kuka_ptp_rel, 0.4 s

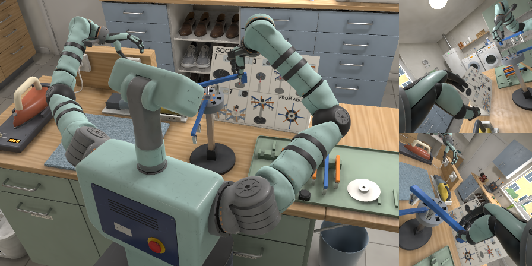R joints 95 40 -36 96 119 -113 67, 467 -11 1267, -1 5 -100, 70 71 3, 7, tips 13 31 104, 20 50 105, 5 50 104. L joints 57 75 -13 56 164 -110 -5, 516 427 1215, 4 -54 -84, -64 64 -43, 48, tips 13 -9 104, 18 -70 105, 3 -70 105. Torso joints 282. Base. Camera -454 -434 1879, 65 41 -64, 48 -87 -7

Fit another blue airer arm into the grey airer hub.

R: PTP_REL {A1 15.76, A2 -12.59, A3 -15.35, A4 -9.37, A5 -4.07, A6 -2.14, A7 30.78}
R: GRIP(0.0)
R: SET_thumb({thumb_x 0.9, thumb_y 2.6, thumb_z -1.6})
L: PTP_REL {A1 -0.12, A2 -0.04, A3 0.02, A4 0.21, A5 -0.14, A6 0.21, A7 -0.03}
L: GRIP(47.9)
